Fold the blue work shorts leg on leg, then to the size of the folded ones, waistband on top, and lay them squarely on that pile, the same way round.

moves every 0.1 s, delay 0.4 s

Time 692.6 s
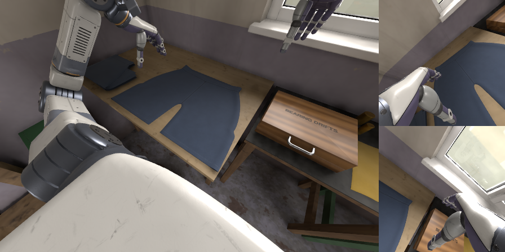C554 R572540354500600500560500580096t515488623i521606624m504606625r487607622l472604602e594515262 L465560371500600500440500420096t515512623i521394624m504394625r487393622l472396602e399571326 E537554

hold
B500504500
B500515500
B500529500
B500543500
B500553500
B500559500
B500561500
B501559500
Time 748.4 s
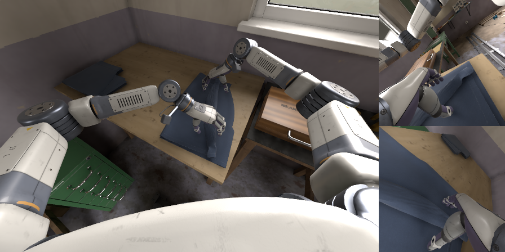C554 R533610387510599497405510531096t515488623i521606624m504606625r487607622l472604602e595566316 L519609320527596493407527525070t515496625i521411625m504411625r487410621l473410609e409569302 E491554

R506501499 L506501499
R506500499 L506501499
R505500499 L505500499
R505500499 L505500499
R506500499 L506500499e505496503
R506500499 L506500499
R506500498 L506500499
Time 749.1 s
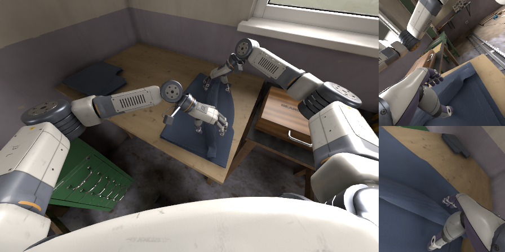C554 R535610387510599497405510531096t515488623i521606624m504606625r487607622l472604602e597566315 L521609320527596493407527525070t515496625i521411625m504411625r487410621l473410609e411570303 E491554

R506500498 L506500499
R506500499 L506500499
R505500499 L506500499
R506500499 L505500499
R506500499 L506500499
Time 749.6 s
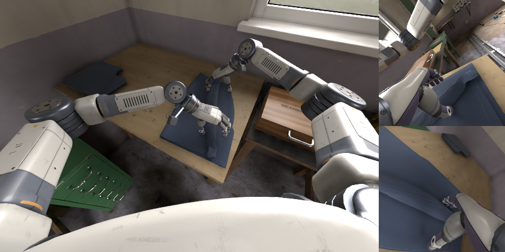C554 R538610386510599497405510531096t515488623i521606624m504606625r487607622l472604602e599566314 L524609319527596493407527525070t515496625i521411625m504411625r487410621l473410609e413569304 E491554

R506500499 L506500499
R506500499 L506500498
R506500499 L505500498
R505500499 L506500499
R505500499 L506500499
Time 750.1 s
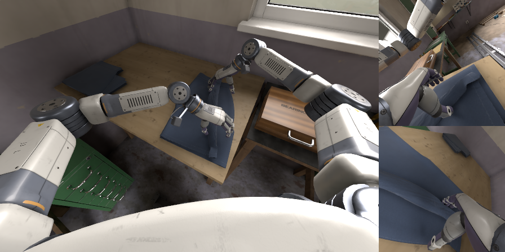C554 R541610386510599497405510531096t515488623i521606624m504606625r487607622l472604602e601566313 L527609319527596493407527525070t515496625i521411625m504411625r487410621l473410609e416569305 E491554

R506500499 L506500499
R507500499 L506500499
R506500499 L506500499
R505500499 L506500499
R505500498 L506500499
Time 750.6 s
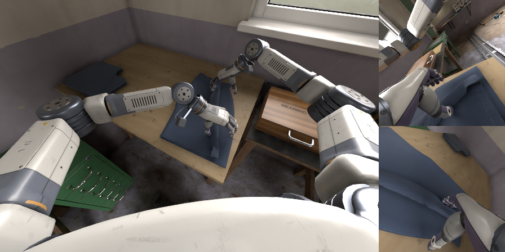C554 R544610385510599497405510531096t515488623i521606624m504606625r487607622l472604602e603566311 L530609318527596493407527525071t515496624i521411625m504411625r487410621l473410609e418569305 E491554

R505500499 L504500499
hold
hold
L500500500
hold
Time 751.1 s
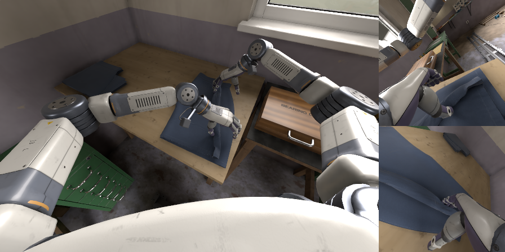C554 R547610384510599497405510531096t515488623i521606624m504606625r487607622l472604602e604566310 L533609318527596493407527525071t515496625i521411625m504411625r487410621l473410609e421568306 E491554

R501500499 L502500500
R503500499 L504500499
R506500499 L505500498
R506500499 L506500498
R506500499 L506500499
R505500499 L506500499
